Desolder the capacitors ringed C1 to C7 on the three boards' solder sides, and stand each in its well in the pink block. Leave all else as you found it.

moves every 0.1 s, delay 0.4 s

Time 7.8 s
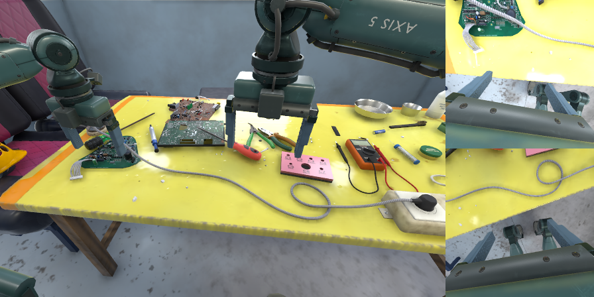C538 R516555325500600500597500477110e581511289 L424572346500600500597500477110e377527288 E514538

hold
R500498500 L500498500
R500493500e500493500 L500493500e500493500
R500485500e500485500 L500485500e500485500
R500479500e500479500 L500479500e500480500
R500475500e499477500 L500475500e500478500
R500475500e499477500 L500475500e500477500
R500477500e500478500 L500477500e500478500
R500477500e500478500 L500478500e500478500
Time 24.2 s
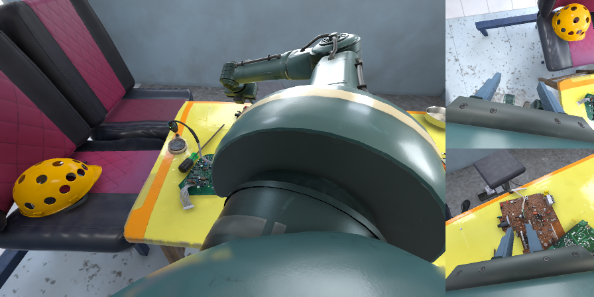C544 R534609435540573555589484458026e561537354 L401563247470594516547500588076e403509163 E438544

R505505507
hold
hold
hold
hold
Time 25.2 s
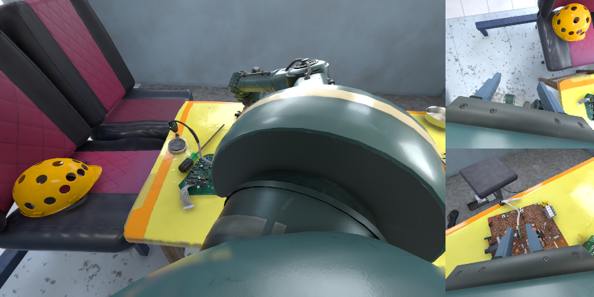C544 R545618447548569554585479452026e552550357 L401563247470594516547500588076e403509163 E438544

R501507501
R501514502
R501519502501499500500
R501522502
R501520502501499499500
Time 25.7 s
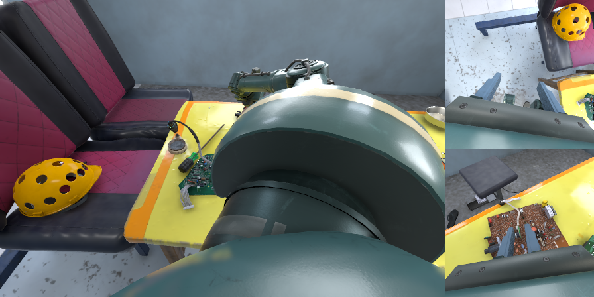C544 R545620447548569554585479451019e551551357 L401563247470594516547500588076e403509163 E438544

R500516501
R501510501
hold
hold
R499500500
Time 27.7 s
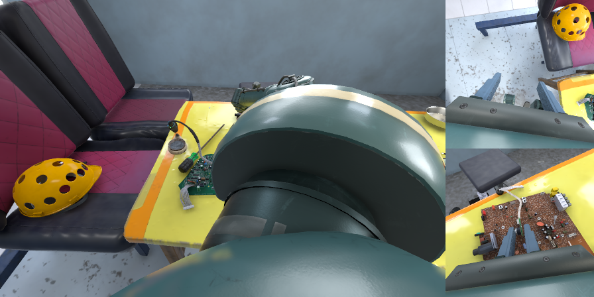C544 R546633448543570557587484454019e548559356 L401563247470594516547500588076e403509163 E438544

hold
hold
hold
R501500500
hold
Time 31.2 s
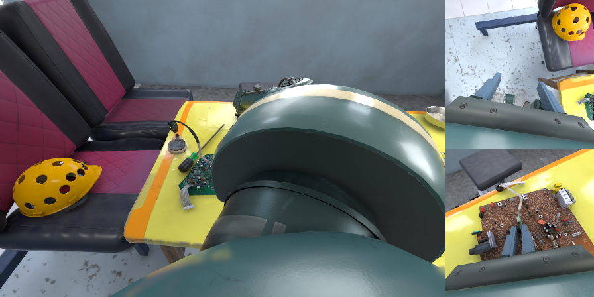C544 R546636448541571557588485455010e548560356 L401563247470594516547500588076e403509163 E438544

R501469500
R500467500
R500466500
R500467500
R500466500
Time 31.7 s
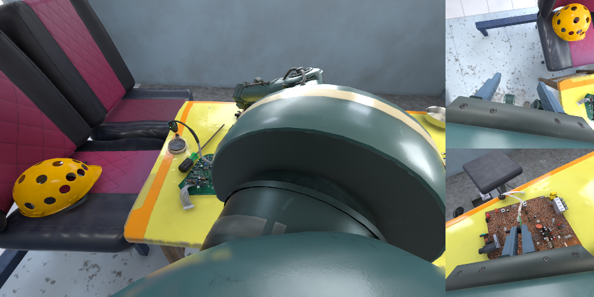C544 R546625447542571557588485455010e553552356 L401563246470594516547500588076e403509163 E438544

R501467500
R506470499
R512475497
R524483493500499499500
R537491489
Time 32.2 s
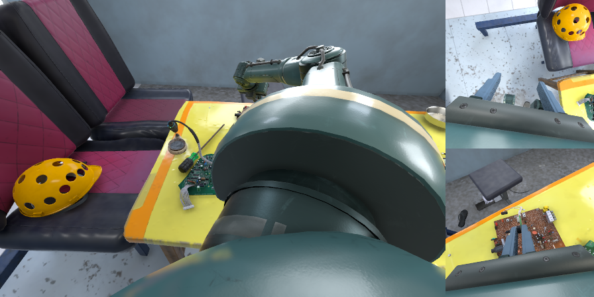C544 R546609447542571557588485455010e557543355 L401563246470594516547500588076e403509163 E438544

R546496487500499499500
R550499486499499498500
R552501485499499498500
R553501485
R552501485500499498500e510485489
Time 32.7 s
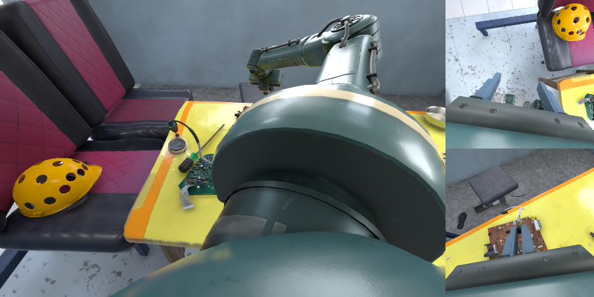C544 R559599444542570558588484456010e564530352 L401563247470594516547500588076e403509163 E438544

R550503486499499498500
R541512488
R530523492500500499500
R516538495500500499500
R507547498
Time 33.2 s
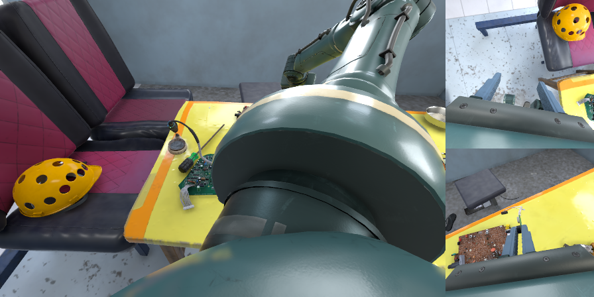C544 R590600435543570558589480458010e571515344 L401563247470594516547500588076e403509163 E438544

R501551500
R500549500
R499541499
R499532499
R500519500
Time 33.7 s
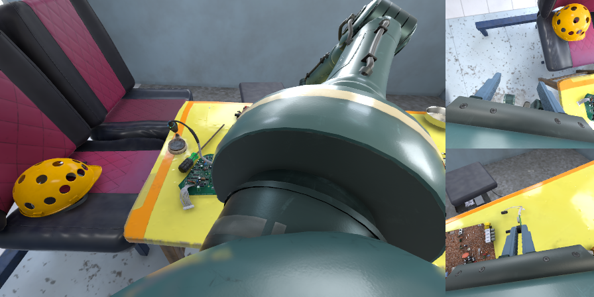C544 R598620432543569558589480458010e568527349 L401563247470594516547500588076e403509163 E438544

R500510500
R500504500
hold
hold
hold
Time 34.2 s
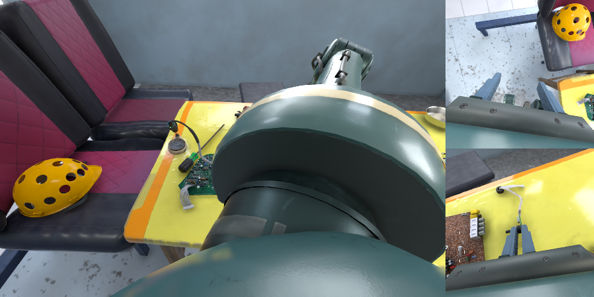C544 R598634432543569558589480458010e564539352 L401563246470594516547500588076e403509163 E438544

R500500500
R500502500
R500504500
R500505500
R500504499
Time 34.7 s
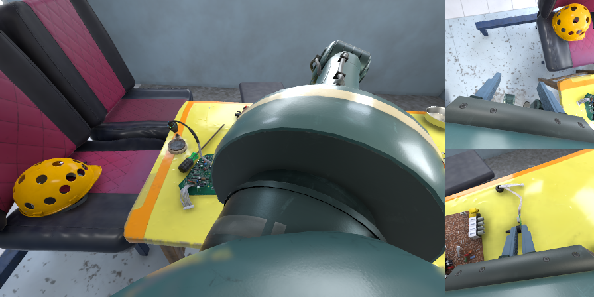C544 R598635432543569558589480458010e563540353 L401563247470594516547500588076e403509163 E438544

R500504500
R500504500
R500500500
hold
hold
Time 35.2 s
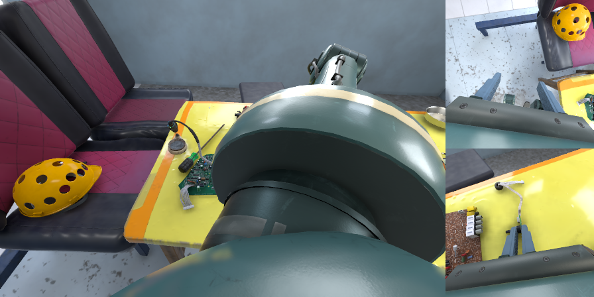C544 R598637432543569558589479458010e563542353 L401563246470594516547500588076e403509163 E438544

hold
hold
hold
R499500500500500500516
hold
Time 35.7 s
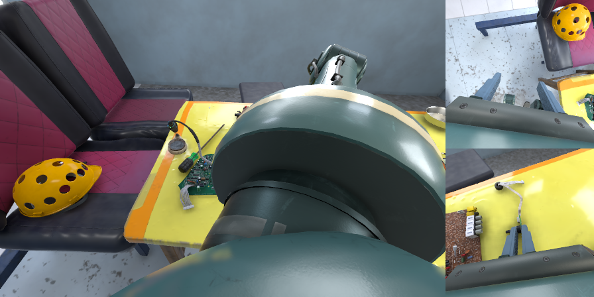C544 R598637432543569558589479458010e563542353 L401564247470594516547500588076e403509163 E438544

hold
hold
hold
R499497498
R497493495
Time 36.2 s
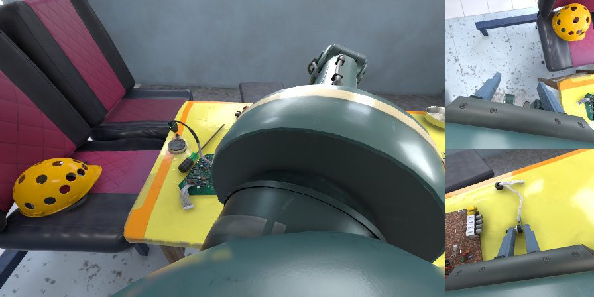C544 R598637432543569558589479458024e563542353 L401563247470594516547500588076e403509163 E438544

R494484492
R492475490
R493464491
R492458492499499500529
R486459492498497500500
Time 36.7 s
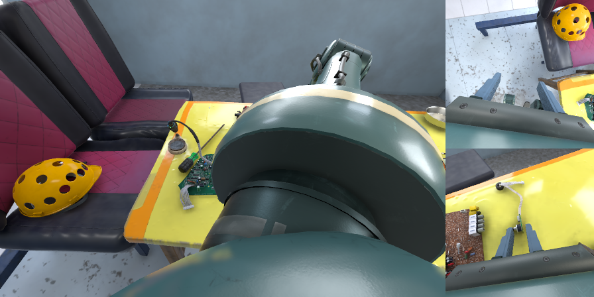C544 R597635431543569558589479458026e564539352 L401563247470594516547500588076e403509163 E438544

R477465490497495501500
R465474488495492502500
R457481486493489502500
R452486485492488502500
R450487484492487502500
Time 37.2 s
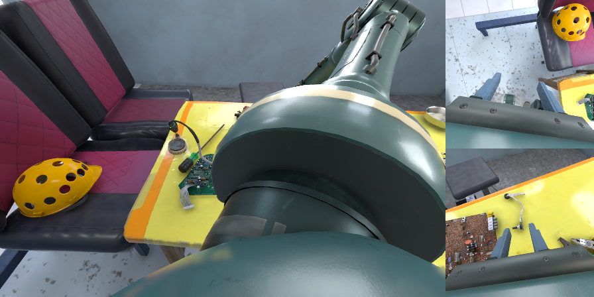C544 R591615426541570558590479461042e570521346 L401563247470594516547500588076e403509163 E438544

R449488484493487503500
R449488484493487503500
R449488483492487502500
R449487483492487502500
R449487483492487503500
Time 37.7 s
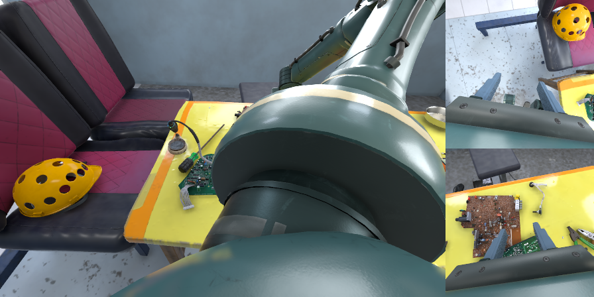C544 R564605417525580555597480486055e571506340 L401563247470594516547500588076e403509163 E438544

R449487483492487503500
R449487483492487503500
R450487483492488503500
R450487482493488503500
R449487482493487502500
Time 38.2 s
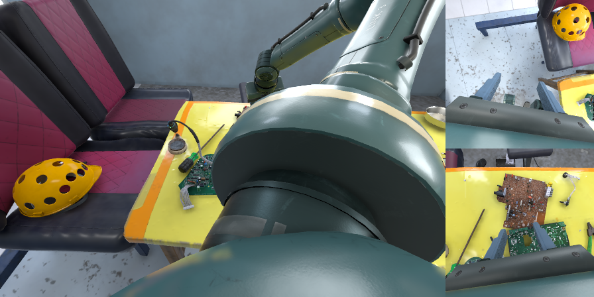C544 R539598409510587547598483510055e569502338 L401563247470594516547500588076e403509163 E438544

R450487482492487502500
R451487483492487503500
R453487483493488503500
R459489485494490502500
R470492489495492502500
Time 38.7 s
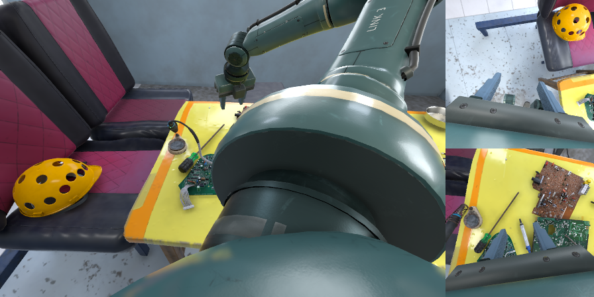C544 R508591398496594533593491537055e567506342 L401563247470594516547500588076e403509163 E438544

R481495493497495502500
R491498497499498501500
R497500500
hold
hold
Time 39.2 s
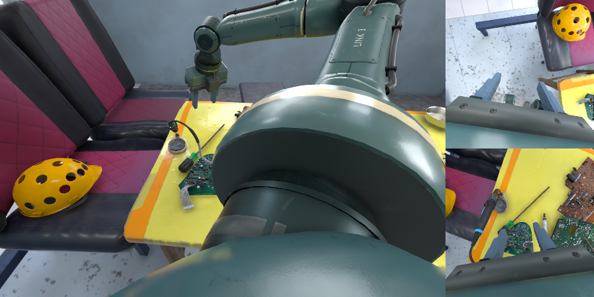C544 R490586392487597522585499552055e564515348 L401563247470594516547500588076e403509163 E438544

B500500499
B499500492
B498501480
B496502466
B495503453
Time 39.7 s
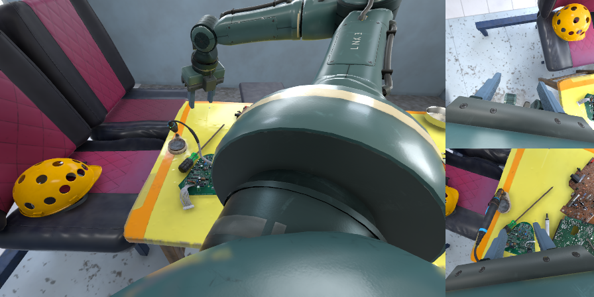C544 R489585392487597522585500553055e563517349 L401563247470594516547500588076e403509163 E438544

B494504442
B494504435
B493504430
B493504426
B492505425
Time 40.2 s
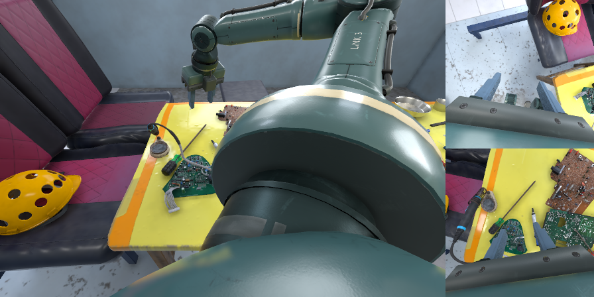C545 R487591387487597522587500550055e557522345 L395569245470594517550500587076e396514160 E438544

B492505428
B493504433
B494503441
R500500500 B495503450
B496503461
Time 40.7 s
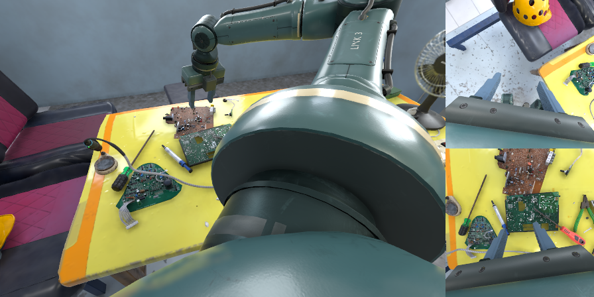C544 R494588390488597523588500548055e566520343 L398566250471594518552500585076e396512167 E438544

B498502474
B499500488
B501499493
B504498485
B507496470
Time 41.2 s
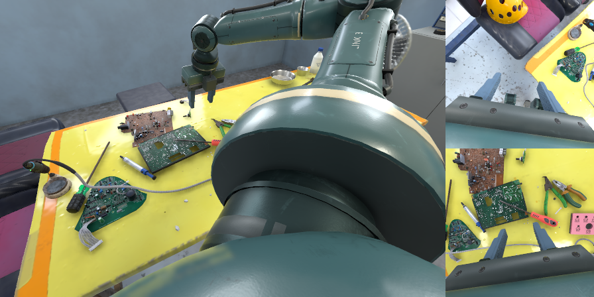C544 R487586389487597522586500552055e560518347 L398565245470594517549500587076e399510161 E438544

B510494456
B512493445
B514492437
B515491431
B516491427
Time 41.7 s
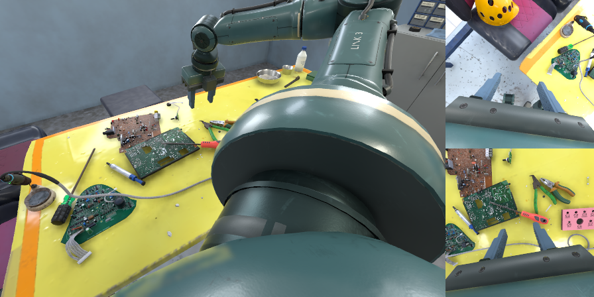C543 R486586392487597522586500551055e558518350 L396565249470594517549500587076e398510163 E438544

B516490425
B516490426
B515491432
B513492439
B511494448
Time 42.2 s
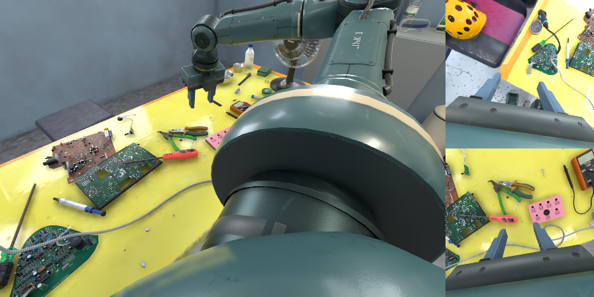C544 R487589392487597522587500550055e557521348 L395568249470594517550500587076e397513162 E438544

B509495459
B507497471
B503498486
hold
hold
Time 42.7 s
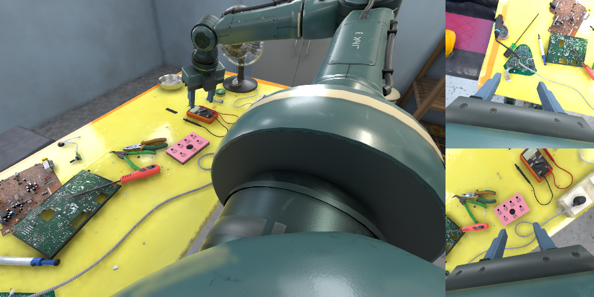C544 R488587390487597522586500550055e562519346 L396565248470594517550500587076e396511165 E438544

hold
hold
hold
E503500
E519501
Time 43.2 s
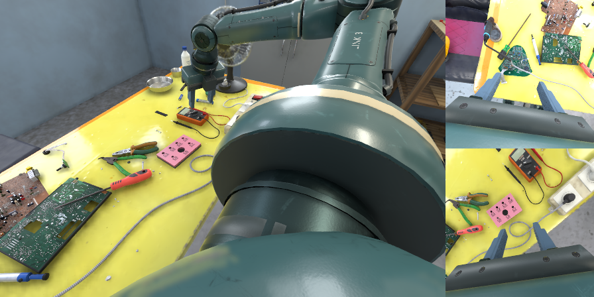C544 R484587389487597522585500553055e558519347 L396565244470594516547500588076e399511161 E438544

E547503
E581505
E611507
E633509
E643510
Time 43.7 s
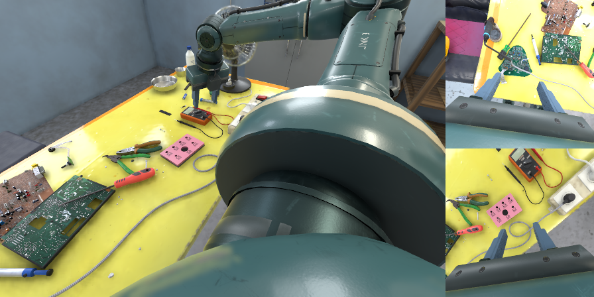C544 R486587389487597522586500551055e559519346 L396566246470594517549500587076e397511162 E442544

E639509
E622508
E594506
E557504
hold
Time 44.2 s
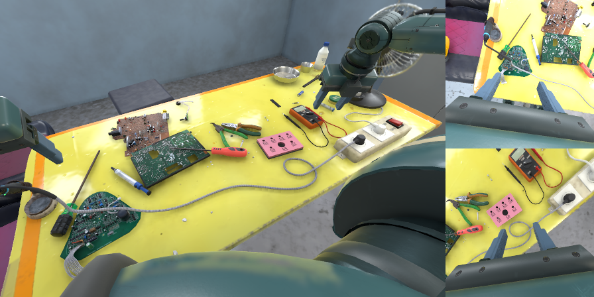C547 R574587369501597526600500497055e613518292 L421565296484594530588500547076e377510225 E481547

hold
hold
hold
hold
hold
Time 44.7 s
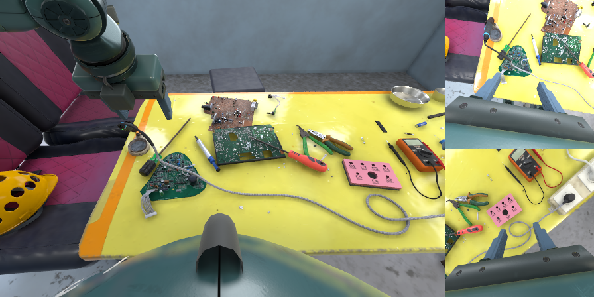C548 R634586321513597522587500451055e633517235 L465564328500594534600500501076e393509286 E500548

R497502502500498500500
R493505504499494500500
R487509508498489499500
R482511511497486499500
R478514512497484499500e507549513
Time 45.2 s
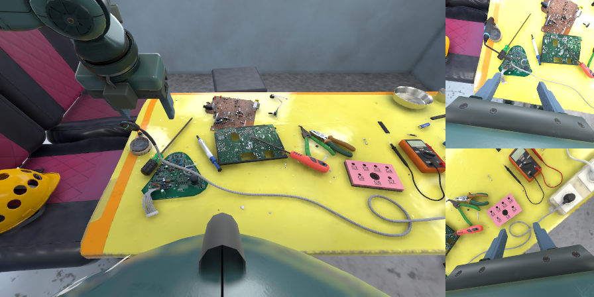C548 R635586320513597522587500451055e633518234 L466564328500594534600500500076e394509287 E500548

R479515512497483499500e503575517
R479515513497482499500e496577520
R478515513497482499500e491557522
R476514514497482499500
R477514514497482498500
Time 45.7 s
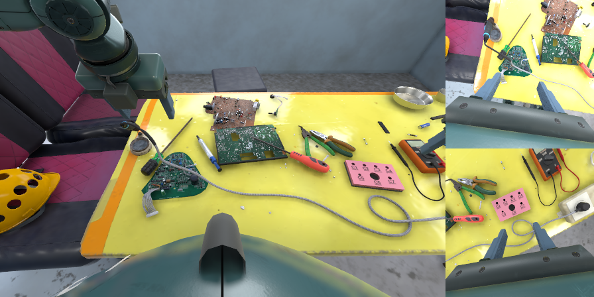C548 R626592324509598520596497472055e636531239 L466564328500594534600500500076e394509287 E500548

R478515514497482498500
R477515513497482499500
R477515513497482499500
R478515513497482499500
R478515513497482499500
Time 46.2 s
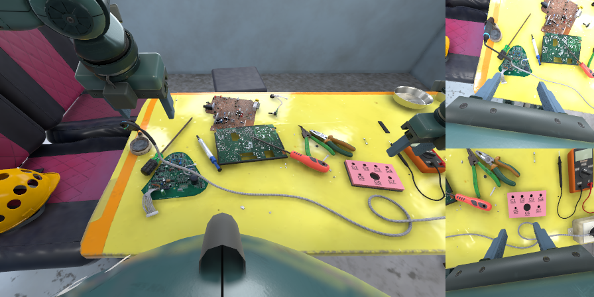C548 R613600333504599516599494510055e630562253 L466564328500594534600500500076e394509287 E500548

R477515513497482499500
R477514513497482499500
R478514513497482499500
R478514513497482499500
R478515513498482499500
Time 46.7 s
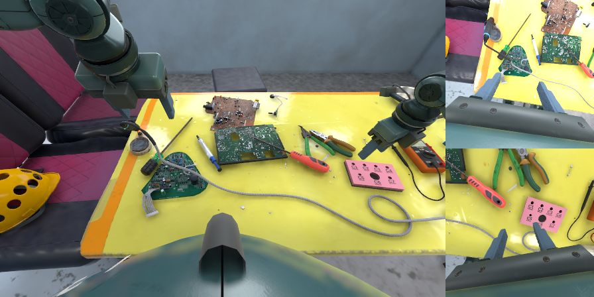C548 R602607339501599511591495540055e625569262 L466564328500594534600500500076e394509287 E500548

R478515513498483499500
R478514513497483499500
R479514513497483499500
R481512511498484499500
R486509508499488499500
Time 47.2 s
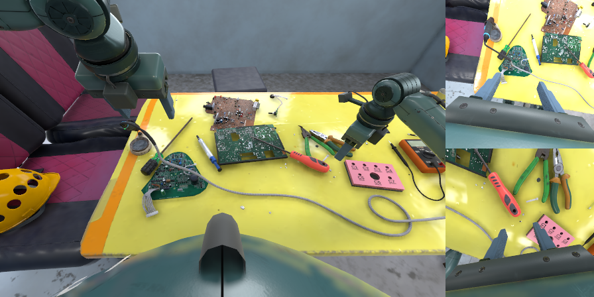C548 R589616347499600505570497571055e615574275 L466564328500594534600500500076e394509287 E500548

R491506506499493500500
R496503503499497500500
R498501501500499500500
hold
hold
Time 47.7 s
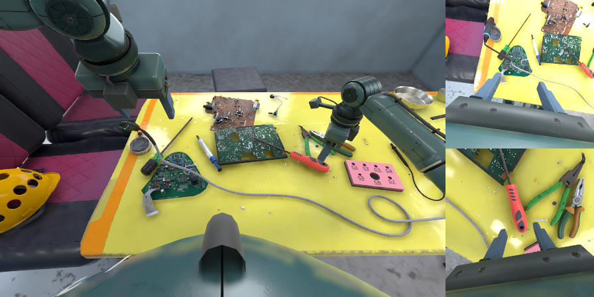C548 R580622352500600500551500586055e607576283 L466564328500594534600500500076e394509287 E500548

hold
hold
hold
hold
hold
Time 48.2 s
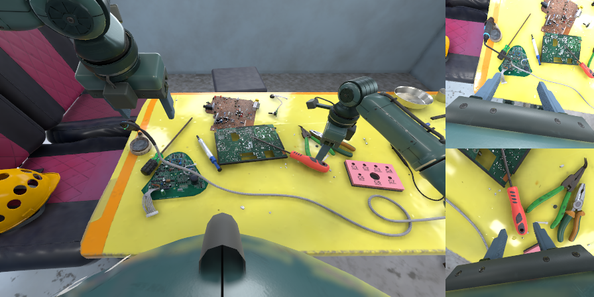C548 R580622352500600500550500587055e607576283 L466564328500594534600500500076e394509287 E500548

R500507500
R500515500
R499523500
R499527500
R499526500
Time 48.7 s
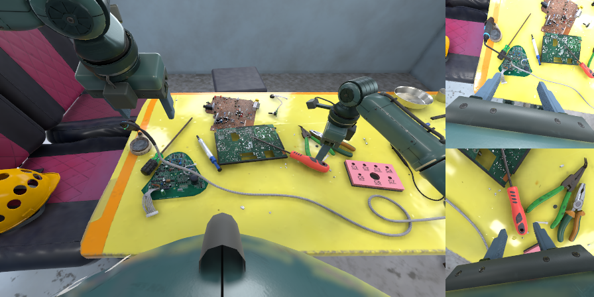C548 R580623352500600500550500587055e607576283 L466564328500594534600500500076e394509287 E500548

R499520500
R500513500
R500508500
R500504500
hold
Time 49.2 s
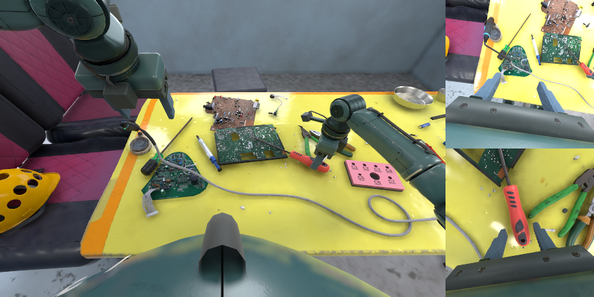C548 R579635352500600500550500587055e605580282 L466564328500594534600500500076e394509287 E500548

hold
R500499500500500500460
R501499500500500500460
R501500501500500500460
R500500501500500500460
